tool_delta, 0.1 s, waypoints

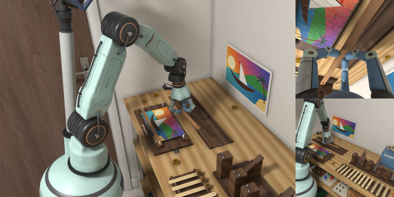R 93 809 1134, 13 99 3, 93 -13 34, 12, tips 0 -22 132, 6 6 132, -10 6 131. Base. Camera 1691, -5 54 84, 100 10 0

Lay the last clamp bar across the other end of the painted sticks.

R551468514500501499488t500504498i498496498m501498499 B500500500
